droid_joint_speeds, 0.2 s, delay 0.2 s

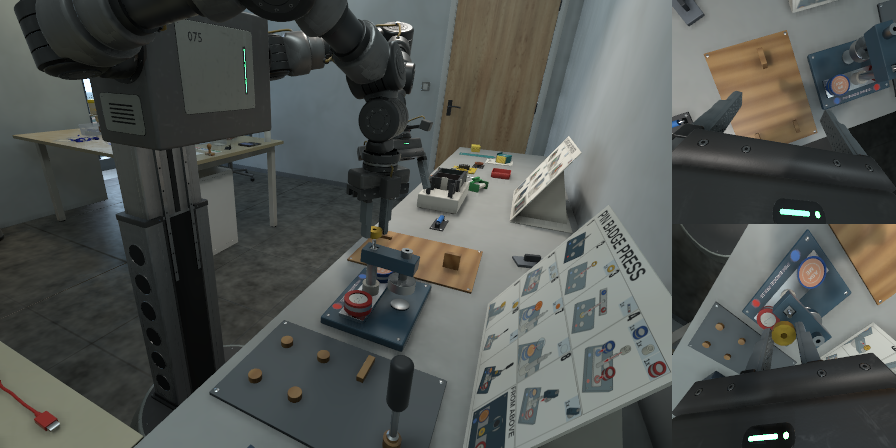R joints 105 -3 -123 90 -57 16 -145, 514 -20 178, 0 0 -100, 54 84 0, 31. L joints 105 47 -123 126 -46 -22 -50, 507 242 196, 39 -23 -89, -50 -86 0, 110. Torso joints 813. Base. Camera 724 -625 451, -40 83 -38, 89 45 3

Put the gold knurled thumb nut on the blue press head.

[-0.04, -0.04, -0.01, 0.00, 0.01, -0.04, 0.01, 0.82, 0.00, 0.03, 0.00, 0.03, 0.01, -0.01, -0.02, 0.00, 0.001, 0.000, 0.000, 0.00]
